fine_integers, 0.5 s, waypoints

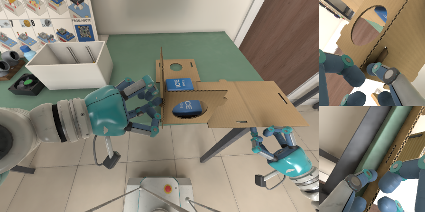R 306 -281 -13, 88 48 0, 9 -18 98, 6, tips 0 0 123, 19 0 91, 0 19 91, -19 0 91. L 305 5 123, 49 -81 -31, -4 34 -94, 6, tips 0 0 123, 19 0 91, 0 -19 91, -19 0 91. Base. Head 0 54. Camera 148 0 323, 58 0 -81, 0 -100 0
30552,-28069,-1323,11171,15080,17088,563,0,10,12324,1913,0,9103,0,1913,9120,-1920,0,9117,30519,530,12304,-4508,22228,-15411,630,0,29,12290,1920,0,9109,0,-1941,9065,-1928,0,9062,0,0,0,11,9488

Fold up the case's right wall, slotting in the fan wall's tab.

30959,-27051,4004,9632,15876,16664,549,0,-39,12292,1978,0,9087,0,1899,9116,-1932,0,9110,30493,523,12314,-4506,22227,-15412,626,0,-4,12297,1849,0,9191,0,-1959,9140,-1909,0,9099,10,0,0,26,9488
